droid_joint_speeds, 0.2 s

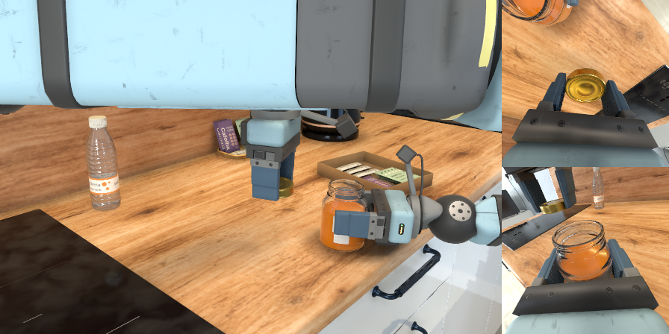R joints 48 -9 -85 74 -89 -2 -45, 463 362 55, 17 99 0, 99 -17 0, 69. L joints 84 85 -93 123 84 -82 105, 430 477 119, 0 0 -100, -92 39 0, 60. Torso joints 337. Camera -207 532 366, 94 -3 -33, -3 -100 1

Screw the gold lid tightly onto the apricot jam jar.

[0.00, 0.00, 0.00, 0.00, -0.03, 0.00, 0.03, 0.37, 0.08, -0.25, 0.16, 0.06, 0.14, -0.24, 0.87, 0.47, 0.000]
